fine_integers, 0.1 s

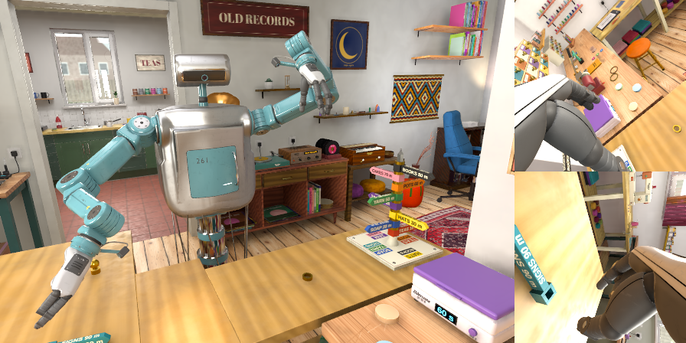R 560 -510 109, -12 -65 -75, 98 -18 0, 30, tips 15 15 124, 16 78 125, 6 43 75. L 468 229 495, 0 0 -100, -100 0 0, 96, tips 15 12 123, 21 -106 124, 4 -106 125. Base. Camera 1256 -304 559, -89 38 -26, 41 91 -3
56019,-51002,10938,19745,16513,-7525,3027,1506,1539,12421,1550,7788,12523,598,4345,7465,46813,22878,49510,22215,-22206,-7,9600,1521,1197,12310,2116,-10567,12423,409,-10622,12529,0,0,0

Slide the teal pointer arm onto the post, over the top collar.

55402,-51614,7440,18877,16219,-8184,3032,1519,1527,12420,1554,7793,12521,596,4345,7477,46819,22899,49482,22210,-22207,-15,9600,1521,1197,12310,2116,-10567,12423,409,-10622,12529,-1,11,0
